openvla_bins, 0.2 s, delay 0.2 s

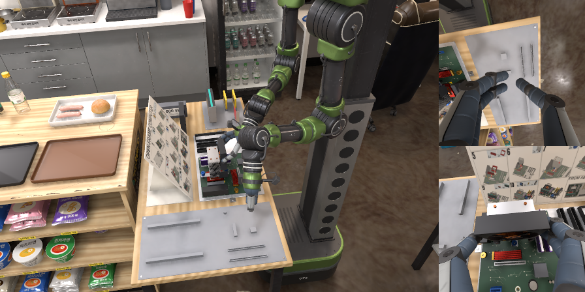R 15 22 1369, -68 61 41, -12 -65 75, 86, tips 0 -51 145, 12 52 146, -12 52 146. L 105 191 1108, 4 76 65, -13 65 -75, 12, tips 0 15 146, 12 -14 146, -12 -14 146. Base. Camera 1068, -4 -75 -65

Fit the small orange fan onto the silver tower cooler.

128 130 130 128 128 128 143 128 128 128 128 128 128 128 128 128 128 128 128 128 128 128 26 128 128 128 128 128 128 128 128 128 128 128 128
